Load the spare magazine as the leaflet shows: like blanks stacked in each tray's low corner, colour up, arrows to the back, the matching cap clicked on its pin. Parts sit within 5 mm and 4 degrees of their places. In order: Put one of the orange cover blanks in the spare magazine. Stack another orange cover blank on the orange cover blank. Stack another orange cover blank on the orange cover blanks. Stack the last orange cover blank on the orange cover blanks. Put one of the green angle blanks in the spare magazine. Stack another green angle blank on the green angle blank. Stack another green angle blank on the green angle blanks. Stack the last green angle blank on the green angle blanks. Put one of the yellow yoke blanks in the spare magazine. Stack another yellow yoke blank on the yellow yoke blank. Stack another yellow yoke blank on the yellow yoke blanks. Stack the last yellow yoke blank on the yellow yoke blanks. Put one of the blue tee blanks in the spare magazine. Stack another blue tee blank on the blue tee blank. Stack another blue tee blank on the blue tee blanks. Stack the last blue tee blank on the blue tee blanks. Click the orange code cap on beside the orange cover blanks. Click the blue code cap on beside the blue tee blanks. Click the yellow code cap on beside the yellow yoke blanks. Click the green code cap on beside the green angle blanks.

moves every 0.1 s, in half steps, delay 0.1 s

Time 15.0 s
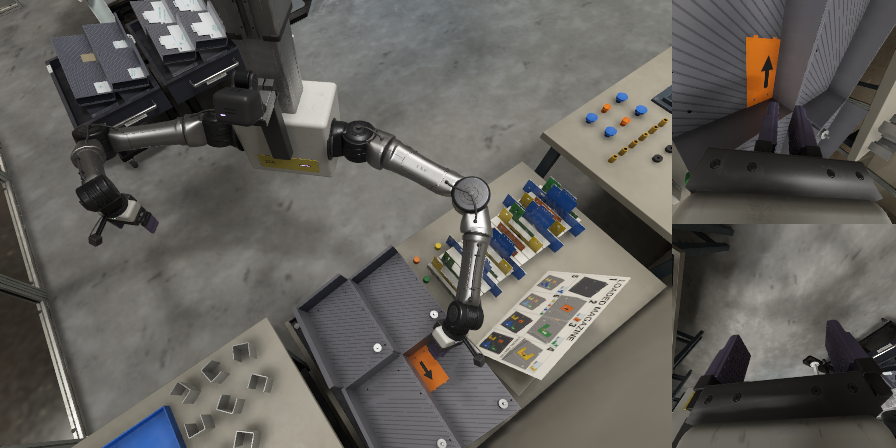C563 R332735372500600500402500518094e290717437 L550797293468585459418453467017e576732391

L561492603507494489500
L559496605507496489500
L561498605505496490500
L561498605505496490500
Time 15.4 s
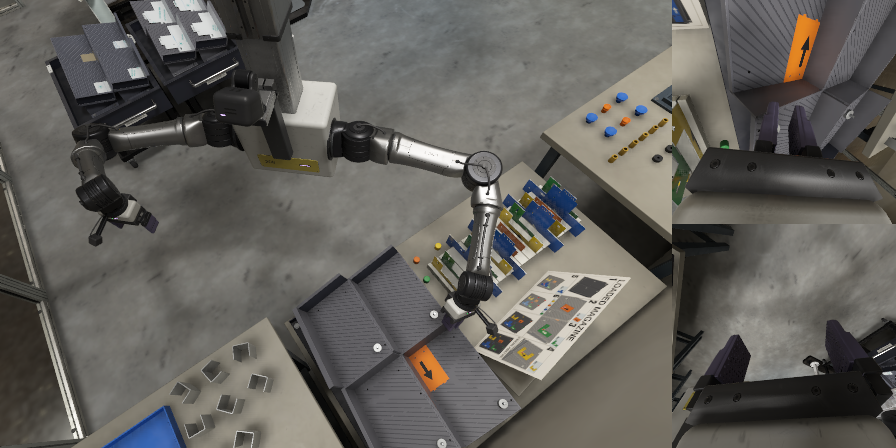C563 R332735373500600500402500518094e290717437 L561795311475589461417460462017e584734407

L561498605507494489500e519536609
L561496605507494489500e513538607
L559496603507494489500
L561498605507496489500
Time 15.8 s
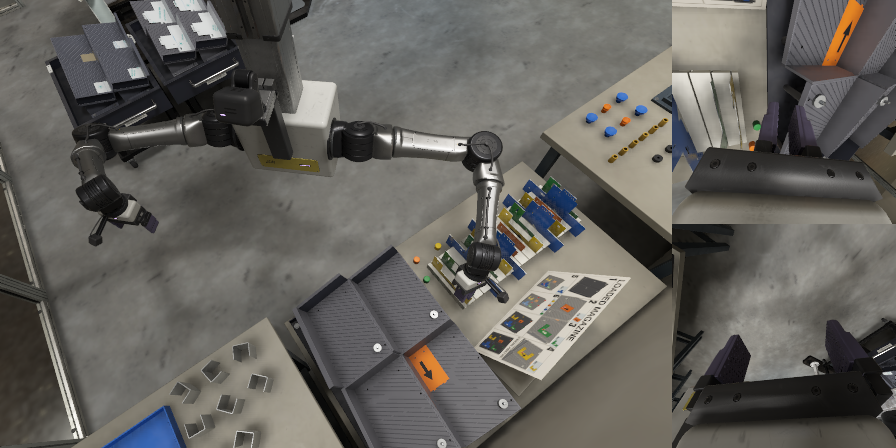C563 R332735373500600500402500518094e290717437 L573794332483592464416468457017e588741430

L561498605507496489500
L561496605505496490500e489524601
L561496605505494490500e484520596
L561496603507494489500e480516594
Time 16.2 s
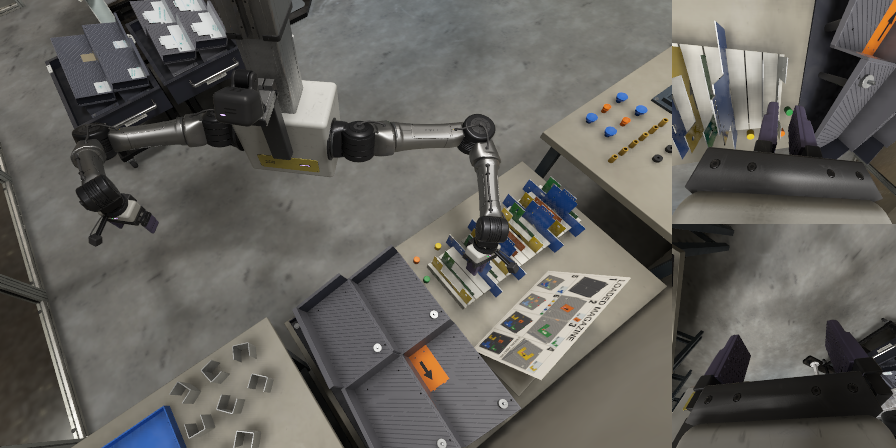C563 R332735372500600500402500518094e290717437 L585794354491594467415476453017e588746451

L561496603507494487500e477506586
L561496603507496487500e473504587
L561498605507496489500e471498583
L561508603505494490500e469500577
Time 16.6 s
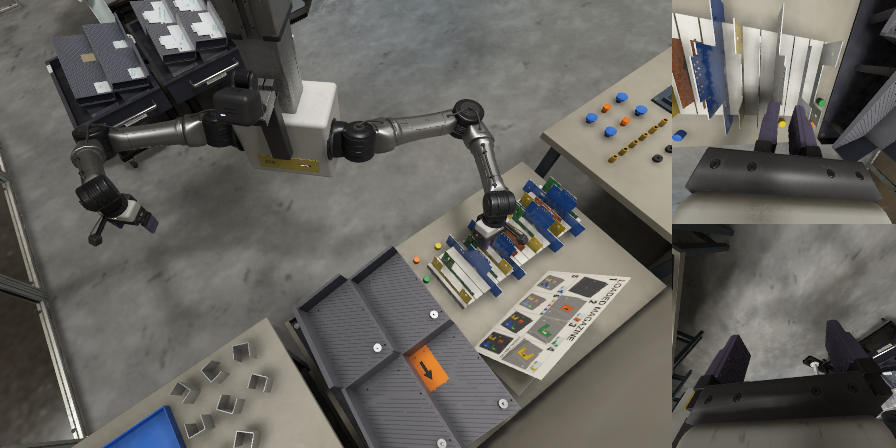C563 R332735372500600500402500518094e290717437 L599793378501596471415486449017e581748473

L561522601505494490500e468500569
L554544592505496490500e469506559
L549566578505496492500e474516542
L539586559503496494500
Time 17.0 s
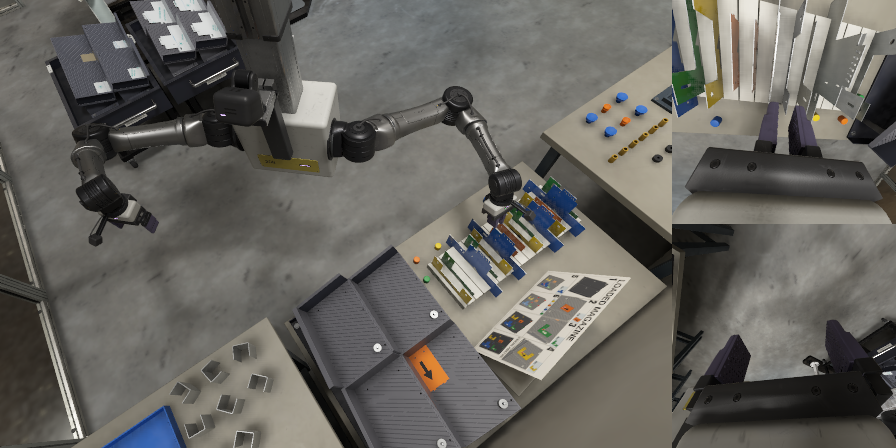C563 R332735373500600500402500518094e290717437 L611799398509596475416494446017e575750486

L528598540504498496500
L514592521e494530499
L507574507
L502544500500498498500
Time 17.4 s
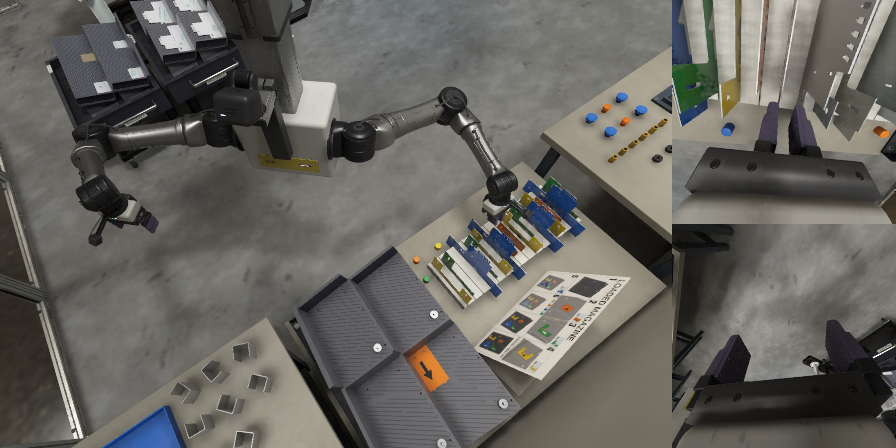C563 R332735373500600500402500518094e290717437 L616818405512597477417497445017e573756486

hold
hold
hold
L504518498
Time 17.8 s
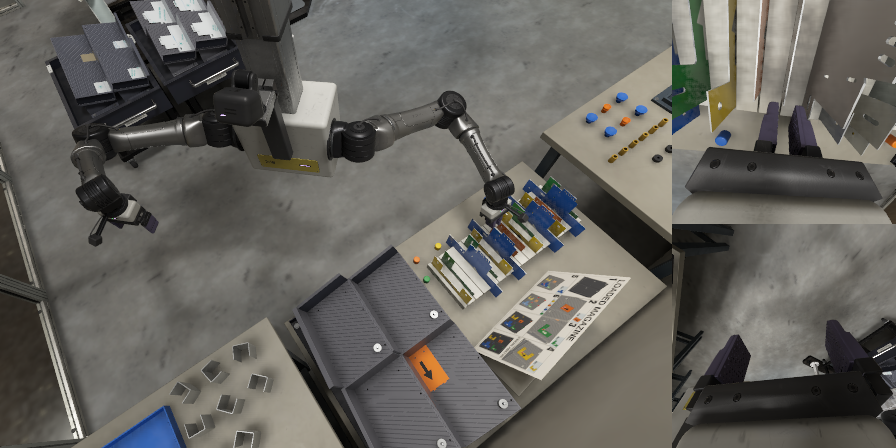C563 R332735372500600500402500518094e290717437 L616821405513596477417497444017e573756486

L505534494
L505542490
L505538490500500500483
L503526494e501514490
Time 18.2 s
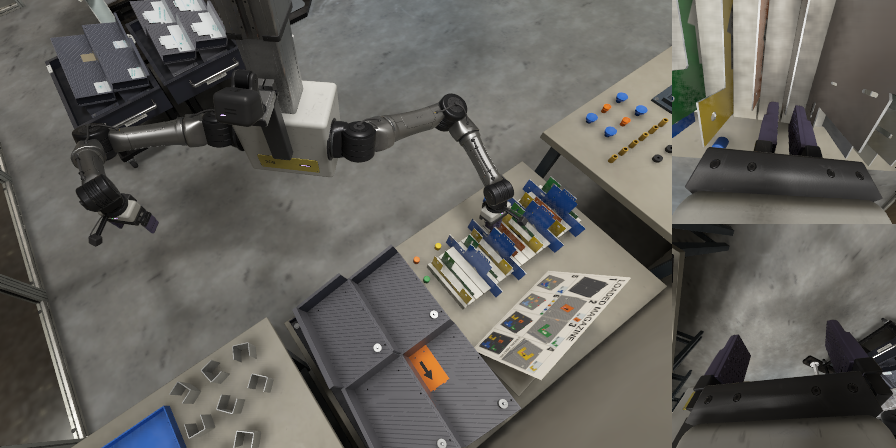C563 R332735372500600500402500518094e290717437 L617828404512597477417497444017e574759483

Le498512496
hold
hold
hold
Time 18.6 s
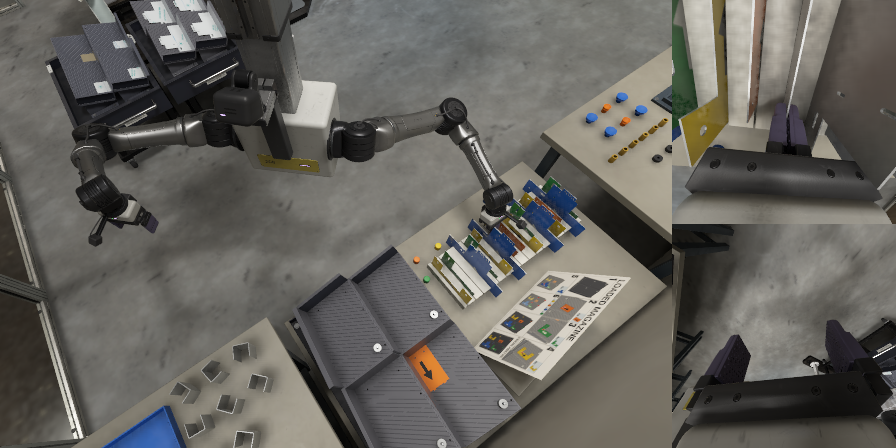C563 R332735372500600500402500518094e290717437 L617830403512596477417497444001e574761482

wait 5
L502500502
hold
hold
L499476506
L497452512
L495428512500500500500
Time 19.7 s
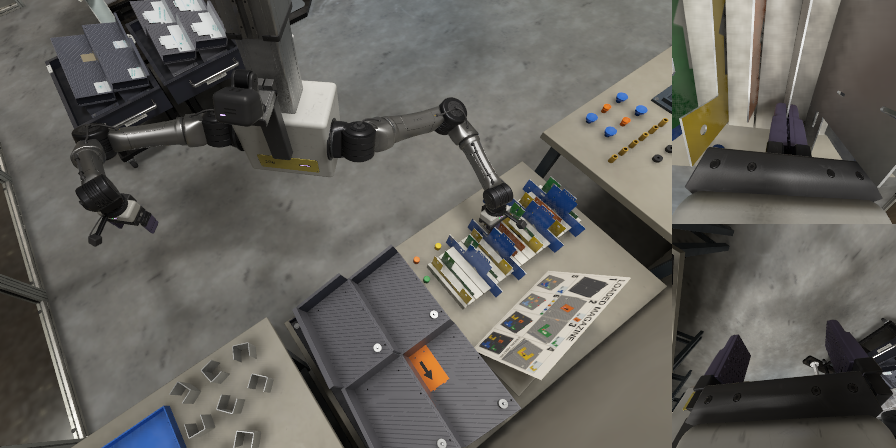C563 R331735372500600500402500518094e290717437 L617827404512597477417497444001e574758484

L497414510e496468522
L498396504e496464522
L500386500e499460516
L500382498e503456510
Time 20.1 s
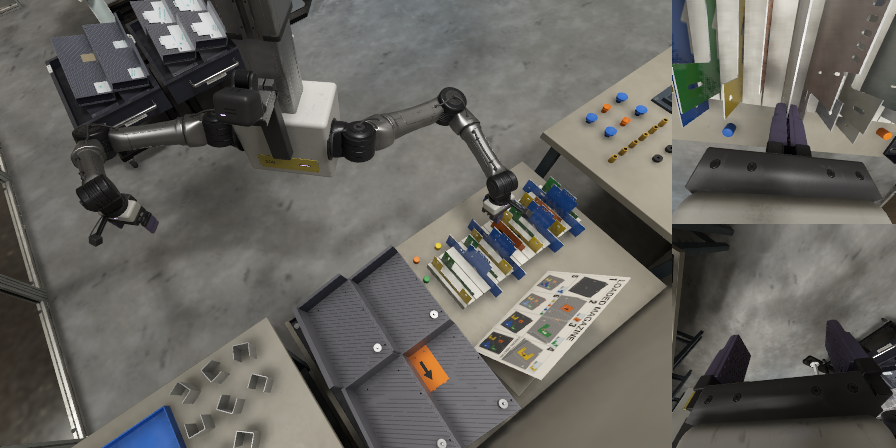C563 R332735373500600500402500518094e290717437 L616809406512597477417497444001e573750488

L497384492e504460504
L486392473498502502500e513466487
L473406448496504504500
L459440421493504507500
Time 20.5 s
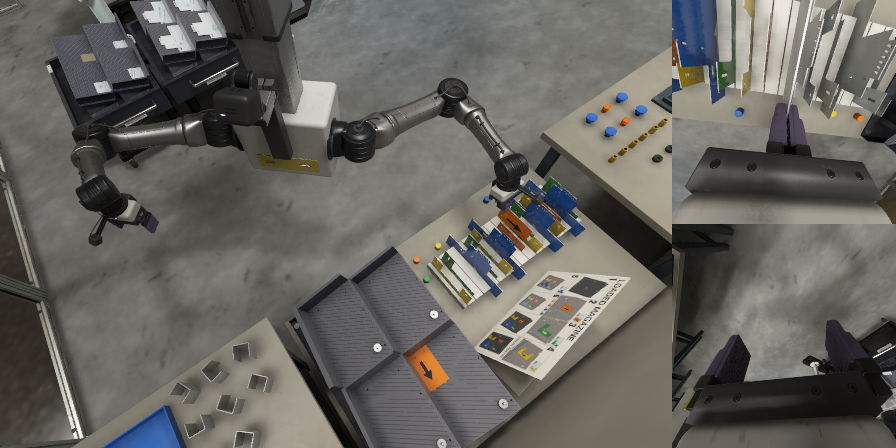C563 R332735373500600500402500518094e290717437 L615788404512597477417497444001e574744488

L450472404491506509500
L443500395491506509500e532510431
L443510393491506509500e530512429
L443512393491506509500e528508427
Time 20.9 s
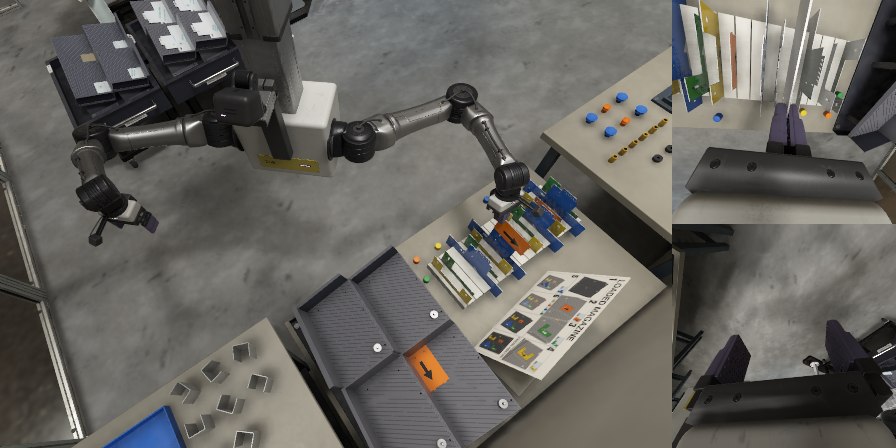C563 R332735373500600500402500518094e290717437 L604781383505596471415488448001e582743473

L443512395491506509500e525502424
L443512395491506507500e523502418
L443512395489506507500e519500418
L443512395489508509500
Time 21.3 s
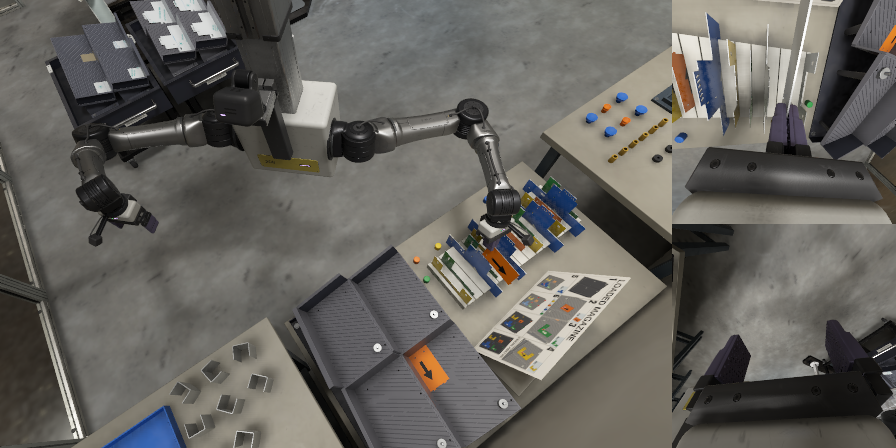C563 R332735372500600500402500518094e290717437 L594783364499594466414481452001e586744461

L445512394491506509500
L445512394491506509500
L445512394491506509500
L443512395489506509500
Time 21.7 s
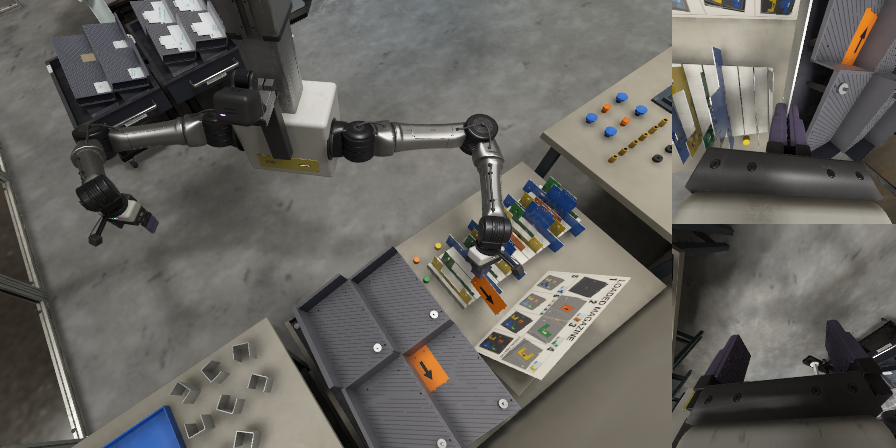C563 R332735372500600500402500518094e290717437 L582786342491591460414473458001e589741442

L443512395489506509500
L443512395491506507500
L445512396491506507500
L443516397491506509500
